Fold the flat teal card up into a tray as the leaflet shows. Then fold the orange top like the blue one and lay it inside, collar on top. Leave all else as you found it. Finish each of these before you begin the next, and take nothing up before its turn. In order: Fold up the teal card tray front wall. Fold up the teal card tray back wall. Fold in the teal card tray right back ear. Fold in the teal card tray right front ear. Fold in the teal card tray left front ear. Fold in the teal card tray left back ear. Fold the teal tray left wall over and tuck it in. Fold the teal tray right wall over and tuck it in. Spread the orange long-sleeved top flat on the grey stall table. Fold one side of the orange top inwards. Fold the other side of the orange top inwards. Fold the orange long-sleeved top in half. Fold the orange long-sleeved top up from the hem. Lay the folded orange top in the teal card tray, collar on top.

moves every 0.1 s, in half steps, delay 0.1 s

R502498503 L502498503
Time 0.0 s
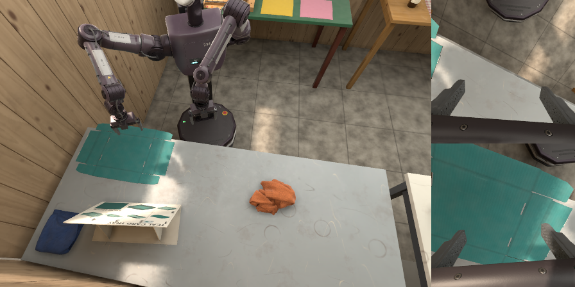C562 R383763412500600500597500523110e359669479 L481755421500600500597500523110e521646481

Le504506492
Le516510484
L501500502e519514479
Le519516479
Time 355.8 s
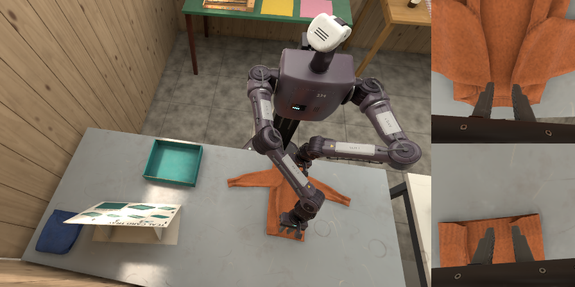C562 R575794289479594474403484519025e547700361 L594794368486599502403486517026e665694341

hold
L500498503
hold
R496482508500498497508 L506486498499502498506
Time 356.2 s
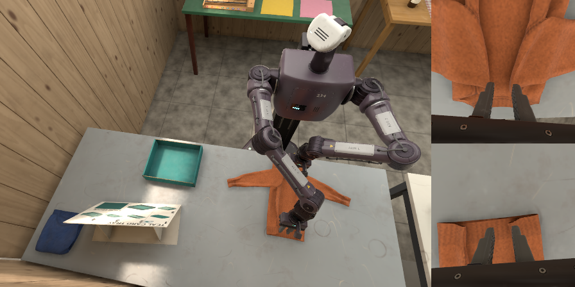C562 R574794288479594474403484520025e547700361 L594794368486599503403486517026e665694341

R492456516503496493500 L518464487496506498500
R488438521503494490514 L526446481495508496511
R487434524503492490500 L531444481495510493500e529450509
R484436526503492490507 L531446481495512493507
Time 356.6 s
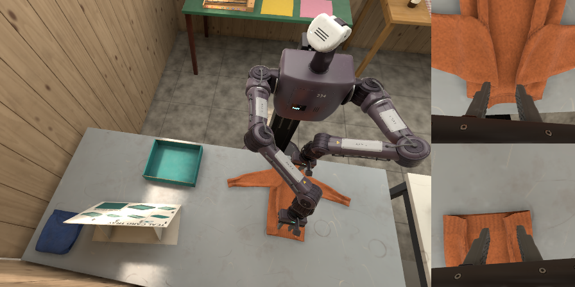C562 R573785291485596475402489516039e538694361 L598785364488599500403489522037e669689342

R482438527502492489500 L531446478494512495500
R481444528502492489506 L534448476494510495506
R477452533503488490500 L536452475495510493500
R475458537503482493505 L538456473495516496505
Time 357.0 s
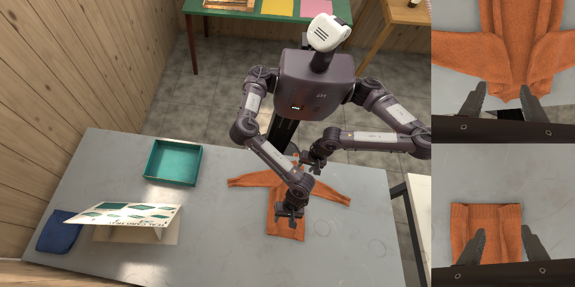C562 R569772297495597475400497509052e524686365 L606774359492600497405494531049e677679345

R472460540501476494500 L538458473494522502500
R468460542501472494504 L538460473495524506505
R466460546501470494500 L538460471496526508500
R463462548499470496505 L538462471496528508505
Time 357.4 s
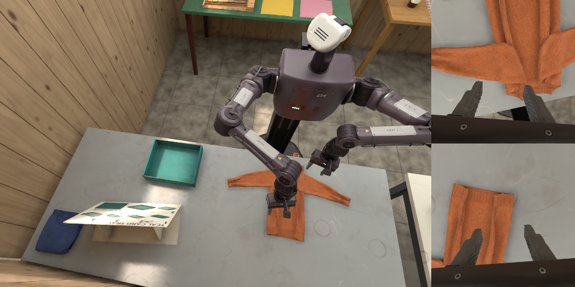C562 R562763306504597476401501489061e509681372 L614765352489599494412493547059e690675351

R460464551499470496500 L540464469495528506500
R457468553501470494504 L540466469495528506505
R455468554501470494500 L541466471496528508500e555506549
R454472557501472494505e450494560 L539470472496526508504
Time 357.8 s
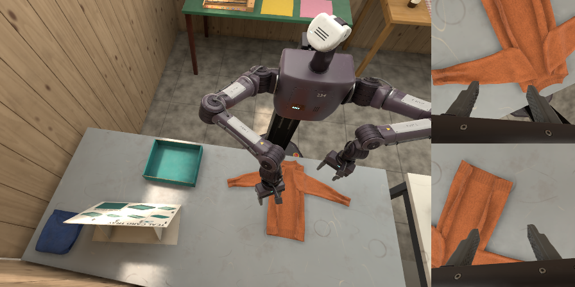C562 R553755317513596477406505467070e494678384 L623757345482598494425490565069e705676362

R454476557499472496500e454496562 L539474472495526506500
R454480557499474496504e458504562 L536476472495524506504
R453484558502474496500e462508561 L535480473495524506500
R452486556502474496503e465512561 L536482475495524506504
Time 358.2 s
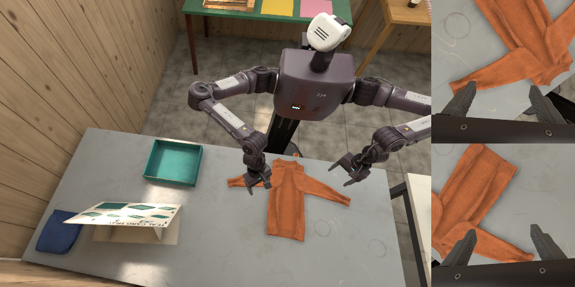C562 R542750329521596480415508447079e483678399 L632751339475597495439489579077e715678372

R452488556499476496500e471514562 L536486475496522505500
R453492558499478496503e473514566 L536490475496520505504
R451496559500478497500 L534492476496520505500
R464496545500482497500 L526494481496516505500
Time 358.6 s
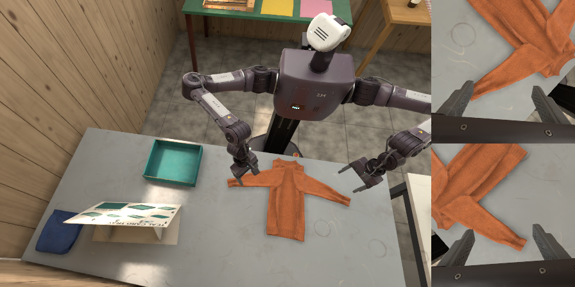C562 R531748342527595484427510432085e475681415 L640748332470595496454489588085e720682378

R483498522
hold
hold
hold
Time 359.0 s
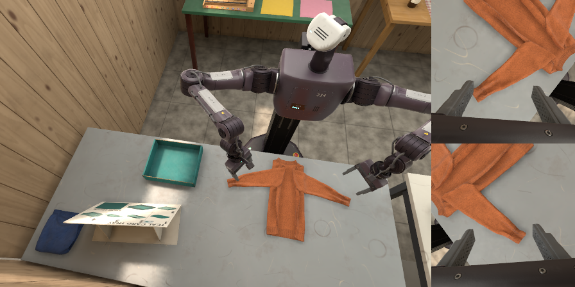C562 R528748346529595486431511428085e473683421 L642748331468595497459489591085e722683380

hold
hold
R501498502 L502498503
hold
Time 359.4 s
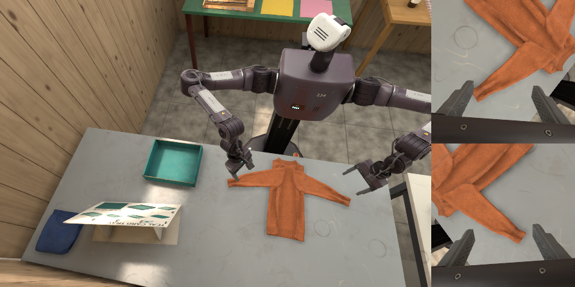C562 R528748346529595486431511428085e473683421 L642748331468595497459489591085e722683380

L501498502
hold
hold
R492512506498492497500 L513512498498510504497
R484526512494482495496 L528526495497518507500
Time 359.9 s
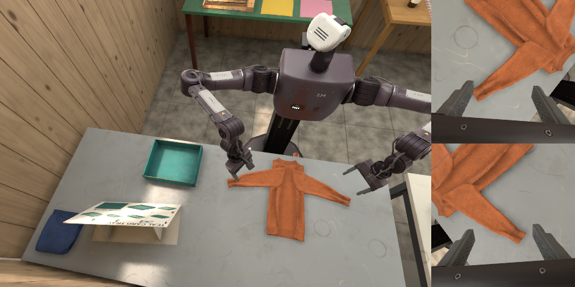C562 R528748346530595486432511428085e473683421 L643748331468595497460489591085e722683380

R480534514494480495500 L533534494496520508500
R479534512494480495494 L531536495496522508500
R479538512493478493500 L531538495496522508494
R479542512493476493500 L530540494497522510494
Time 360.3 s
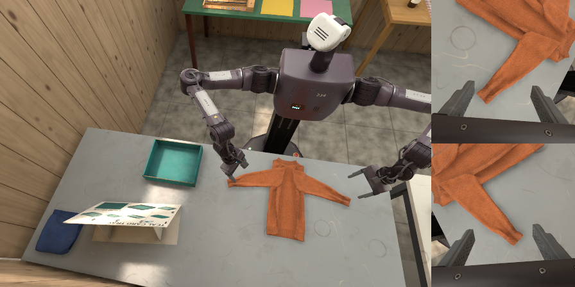C562 R523756348536592487444510417085e472688426 L650756329461592500476490597078e725688385

R481544511493476493500 L528544495495524511500
R484548512493476493500 L528548495495524511500
R485550513491474491500 L527550496494526509500
R485552510491474491493 L523554498494526509495
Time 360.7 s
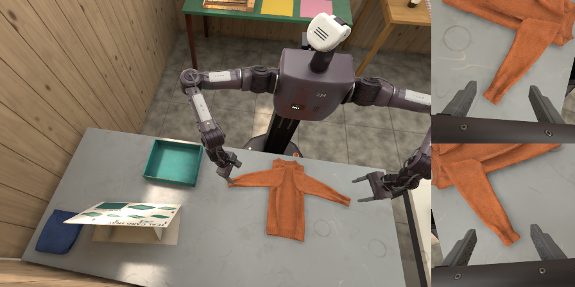C562 R519766350544589489462508408079e471691429 L656766327455589505495492600076e726692387

R487556509491474491500 L519556499495526511500
R491556509491474491500 L514556500495526511500
R493556507491474491500e501502474 L512556499495526511500
R495556506493476493497 L508556501495524511497
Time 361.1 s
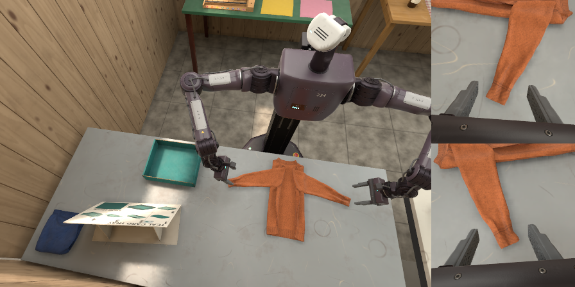C562 R517779352552585494482504402072e471694428 L660779327449585512517496598071e725693384

R498554504494480495500 L505554504496520508500
R501554504497486495500 L503554505496516505500
R501554504498492497500 L501554502
R500556503 L501554502
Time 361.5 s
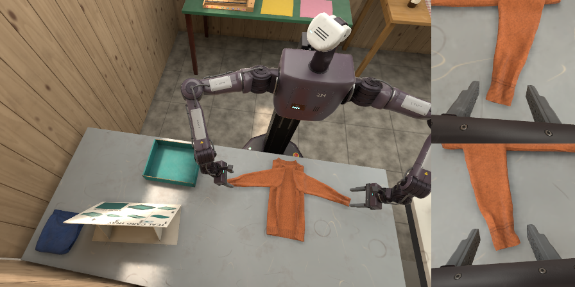C562 R516792352556583498496501400069e472695421 L661792327447583518531500595068e721694377

R500556503 L501554502
R500550503 L500550503
R501530502 L500530503
L501508502
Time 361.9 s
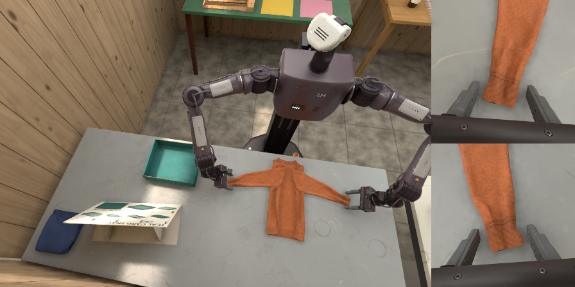C562 R516804353556583499497501400069e473699416 L661804327447583518531499595068e718698373

L501500502
L501500502500500500500
hold
R500500503500500500479 L501500502500500500480
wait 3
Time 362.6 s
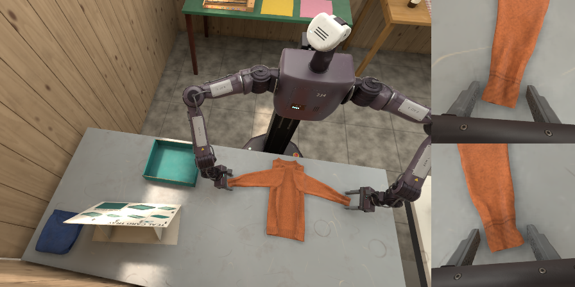C562 R516804353556583498497500400069e474700416 L661804327446583517531500595068e718698373

hold
hold
hold
hold
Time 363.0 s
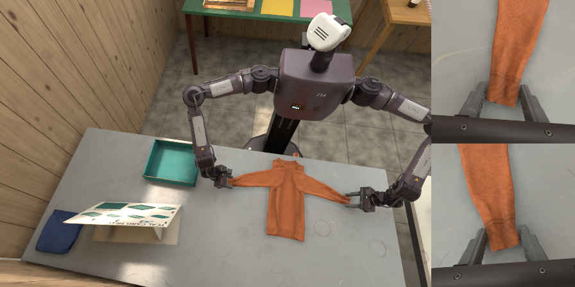C562 R516804353556583498496500400048e474700416 L661804327447583517531500595048e718698373

R501500502500500500490 L498500501500500500490
R501500502500500500490 L498500501500500500490
R501500502500500500490 L500500503500500500490
R501500502500500500490
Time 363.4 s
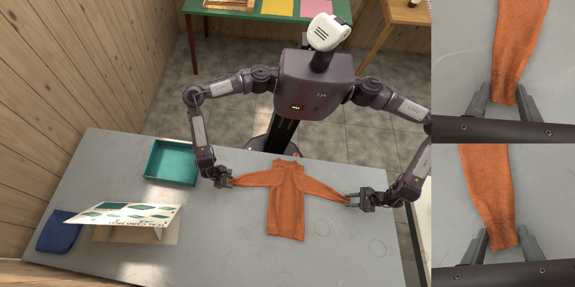C562 R516804353556583498496500400038e474700416 L661804327447583517531500595038e718698372

R501500502500500500490
hold
hold
hold
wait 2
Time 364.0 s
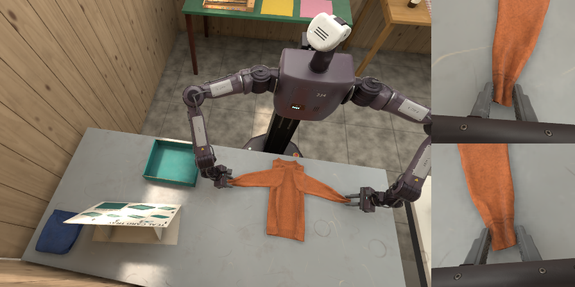C562 R516804353556583498496500400033e473699416 L661804327447583517531500595028e718698372

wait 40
R501500502500500500490 L500500503500500500490
R501500502500500500490 L500500503500500500490
R501500502500500500490 L500500503500500500490
hold
R501500502500500500490 L500500503500500500491
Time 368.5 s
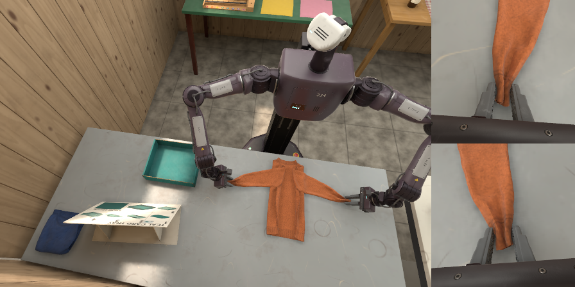C562 R516804353556583498496500400020e474699416 L661804327447583517531500595018e718698373

hold
hold
hold
hold
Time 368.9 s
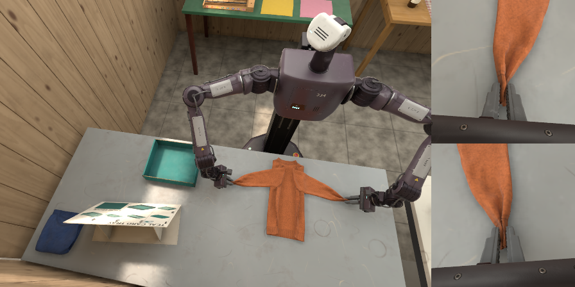C562 R516804353556583498496500400009e474699416 L661804327447583517531500595009e718698373

hold
R501500502500500500495 L498500501500500500495
L498500501500500500495
hold
hold
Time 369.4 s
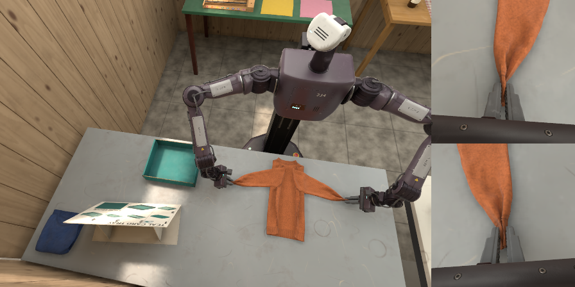C562 R516804353556583498496500400009e474699416 L661804327447583517531500595006e718698373

hold
hold
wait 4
R506482501500500497500 L492478503497496500500
R510462500500502493500 L483456504494494499500
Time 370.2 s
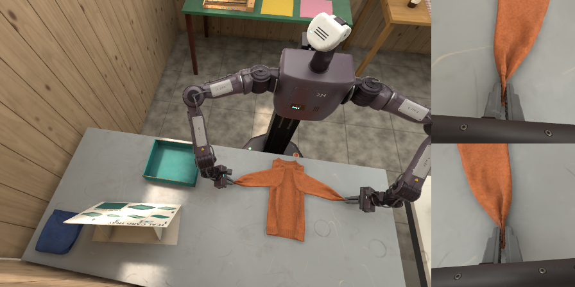C562 R516804353556583498496500400006e474700416 L661803327447583517531500595006e718698372

R512452499499504491500 L481446504493492497500
R514452500499504488500 L478448503495492496500
R516452498499502488500 L477450502497492495500
R518450494499504488500 L475452503498492494500
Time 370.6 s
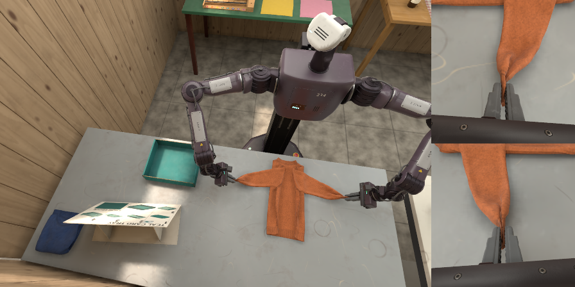C562 R519794352562578496494500400006e472698420 L656792327448585510525504597006e722696379

R521446495498504484500 L473450504500490493500
R523446498499504481500 L472448505501490492500
R525446497499504481500 L467448506501490492500
R525450494499504481500 L463450507501490492500
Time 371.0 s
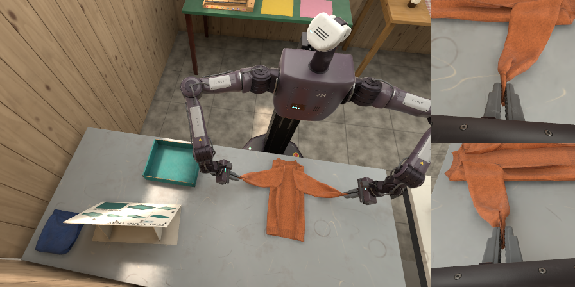C562 R524782351571570493491500400006e472697425 L650781328453588507518502598006e724694381

R525452494497504482500 L462452505501490492500
R527456496497504482500 L459454505501490492500e481476474
R527458496498504484500 L457454506503486490500
R522462497498504487500 L456454507503484490500
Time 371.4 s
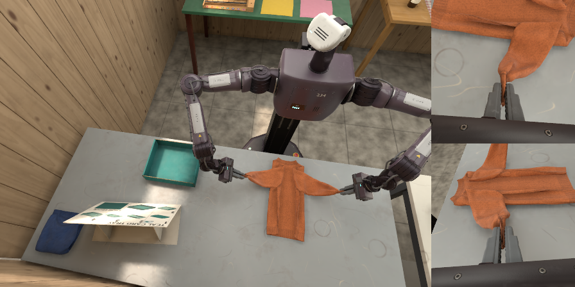C562 R530772350579560490488500401006e471697428 L641771328458591504510500600006e722691378

R513476498 L450454506503482490500
R506492501500502497500 L447452505503478490500
L445452505503478490500
L443454506503478490500
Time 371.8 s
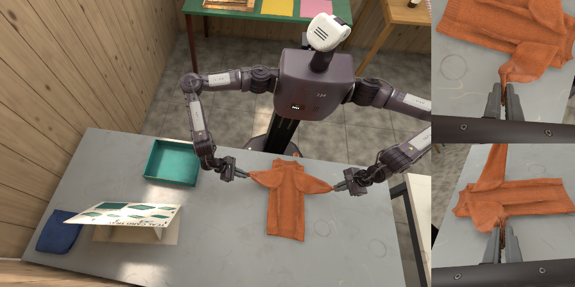C562 R532768349582556489486500401006e471697430 L629760329465594500494497600006e716685371

L441458507503478490500
L439460507503478490500
L437468505503476490500
L437478505503476490500e424464456
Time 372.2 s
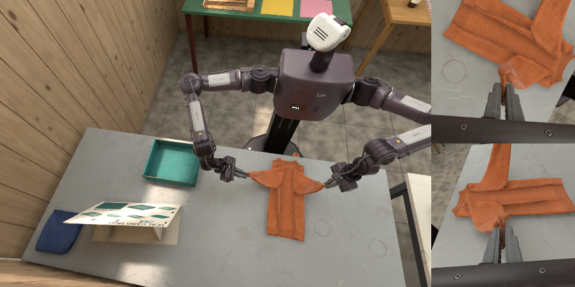C562 R532768349582556489486500401006e471697430 L616751330473596498478496597006e705678361

L436488503504476492500
L436498503504474492500
L431506503503472493500
L425512502501472494500
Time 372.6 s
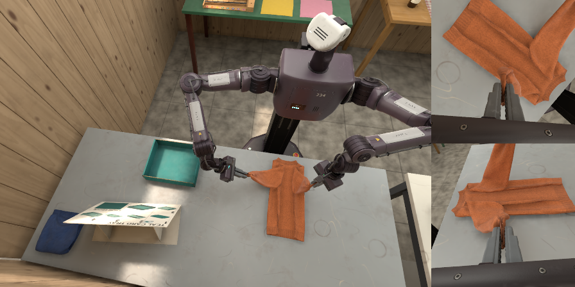C562 R532768349582556489486500401006e471697430 L601750331481598496459495591006e688672352

L425518502501472494500e404492475
Re501494494 L427520500502472496500e402482486
L433520496502474496500e410490490
L444522490501474494500
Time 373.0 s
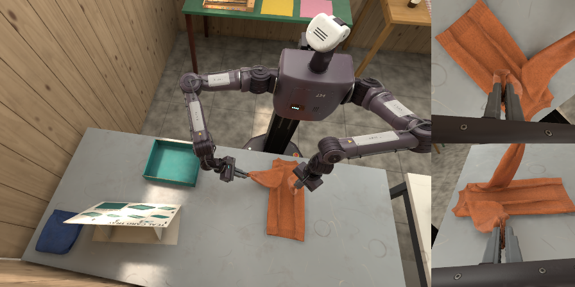C562 R532768349582556489486500401006e471696430 L583754330486599495440496580006e667669346

L459526490501474494500
L470528489502476496500
L482528486503476498500
L490530483503476498500
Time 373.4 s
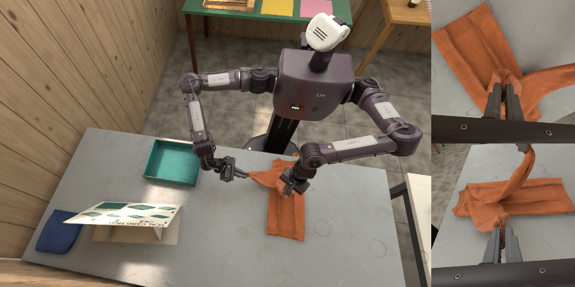C562 R532768349582556489486500401006e471696430 L574760327492600495426497567006e652672344

L492534479502476499500
L493538476502476499500
L493542476503476498500
L494546475503478498500
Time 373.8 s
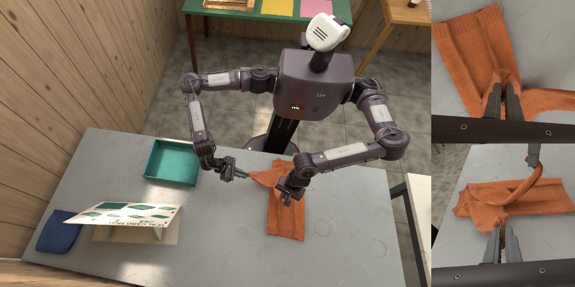C562 R532768349582556489486500401006e471696430 L572768322494600496415497552006e646677343

L496548473502478499500
L497546475502480499500
L500528486501488502500
hold
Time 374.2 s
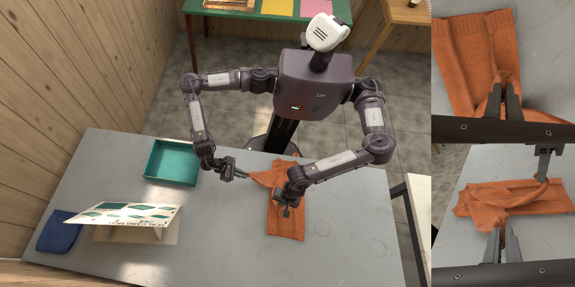C562 R532768349582556489486500401006e471696430 L570779316496600498408497538006e640685343

R502498503
hold
hold
hold
R503498500 L503498500
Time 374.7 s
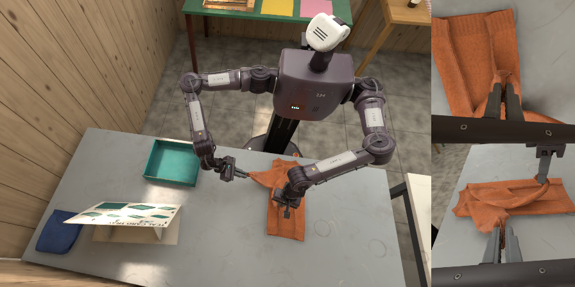C562 R532768349582556489486500401006e471696430 L570779316495600497407497538006e640686343

R504498499 L504498499
L504500499499498498500
hold
L502498503500500500500
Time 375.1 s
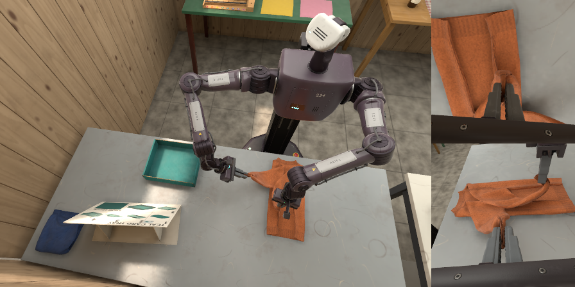C562 R532768349582556489486500401006e471696430 L571779316496600497407497537006e640686343

hold
hold
hold
hold
L510508493502494499500
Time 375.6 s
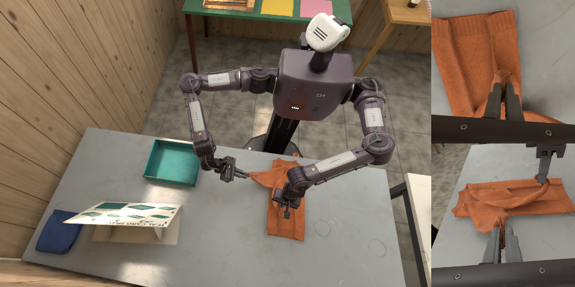C562 R532768349582556489486500401006e471696430 L571779316496600497407497538006e640686343

L519516482502490499500
L523520477502490499500
L524520475502490496500
L525522477502488496500
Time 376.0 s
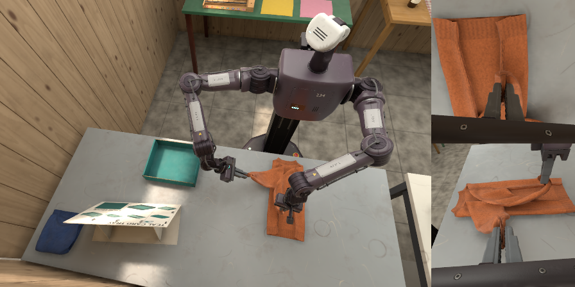C562 R532768349582556489486500401006e471696430 L574783311498600499405498532006e640688342

L525524477502486496500
L527524476503488498500
L528524478504492499500
L527524479504492499500
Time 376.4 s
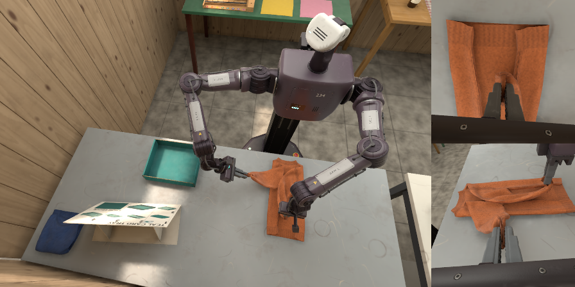C562 R532768349582556489486500401006e471696430 L580789306500600501403500523006e639692342

L526524481506492498500
L524522485506494498500
L522518487504494499500
L514510492
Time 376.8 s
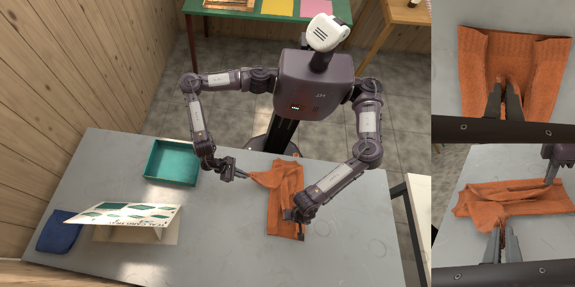C562 R532768349582556489486500401006e471696430 L585794301501600506402500518006e637696343

hold
L504498502
hold
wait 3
L505498504
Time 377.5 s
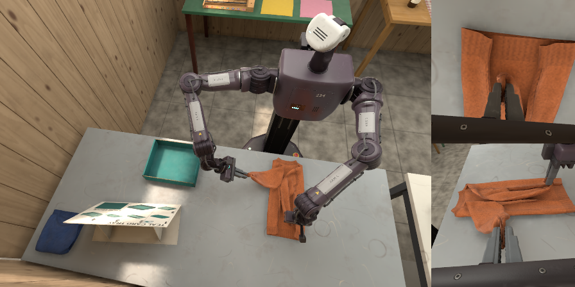C562 R532768349582556489486500401006e471696430 L586795300501600506401500517006e637697343

hold
hold
hold
L501500502500500500513
L502502499500500500532
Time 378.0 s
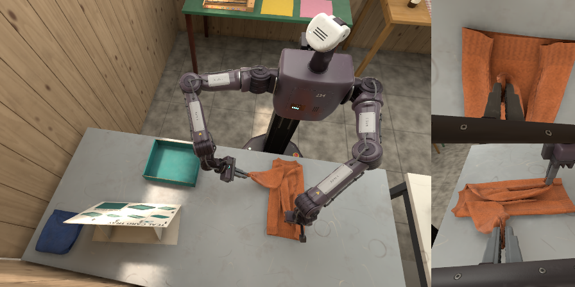C562 R532768349582556489486500401006e471696430 L586795300501600506401500517006e637697343

L502502496
L501498494496500501540
L500492490494500502500
L501484484491498501531
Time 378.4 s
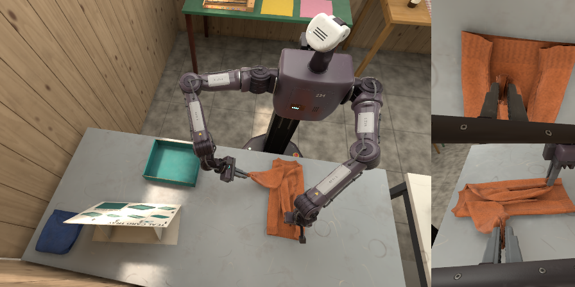C562 R532768349582556489486500401006e471696430 L585795299501600505402500517019e636698343

L504466485490490503500
L509446489490482503507
L515440494490480503500
L518442497490478503503
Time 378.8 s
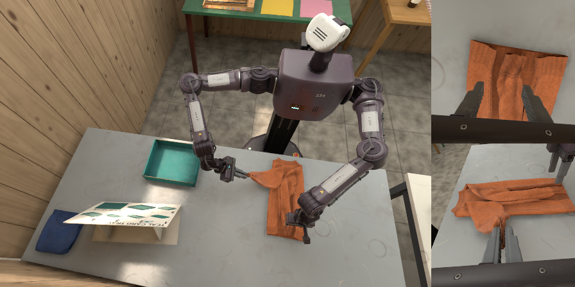C562 R532768349582556489486500401006e471696430 L586788295499600498401500510055e641693342

L519446499495476503500
L524448503500476503504e527470500
L530448508501476504500e531458502
R504498502 L536446513502474503504e538458505
